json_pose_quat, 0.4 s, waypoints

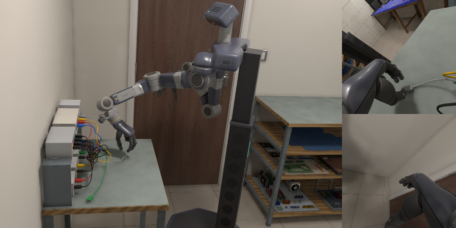R 390 -279 133, 0 0 -100, 100 0 0, 96, tips 15 -12 123, 21 106 124, 4 106 125, -13 107 122, -28 104 102. L 391 370 58, 0 0 -100, 100 8 0, 24, tips 15 -28 124, 24 -66 125, 6 -67 126, -10 -40 66, -22 -39 60. Base. Camera -224 1760 834, 26 -90 -36, -95 -30 8
{"right": {"position": [0.390, -0.279, 0.133], "rotation": [0.000, -0.707, -0.707, -0.001], "gripper": 0.096, "thumb": [0.015, -0.012, 0.123], "index": [0.021, 0.106, 0.124], "middle": [0.004, 0.106, 0.125], "ring": [-0.013, 0.107, 0.122], "little": [-0.028, 0.104, 0.102]}, "left": {"position": [0.391, 0.370, 0.058], "rotation": [0.000, 0.678, 0.735, 0.001], "gripper": 0.024, "thumb": [0.015, -0.028, 0.124], "index": [0.024, -0.066, 0.125], "middle": [0.006, -0.067, 0.126], "ring": [-0.010, -0.040, 0.066], "little": [-0.022, -0.039, 0.060]}, "base": [0.000, 0.000, 0.000]}

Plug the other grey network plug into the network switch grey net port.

{"right": {"rotation": [0.000, -0.707, -0.707, -0.002]}, "left": {"position": [0.391, 0.369, 0.058], "rotation": [0.001, 0.821, 0.571, -0.001], "gripper": 0.023, "middle": [0.006, -0.068, 0.126], "little": [-0.021, -0.039, 0.059]}}
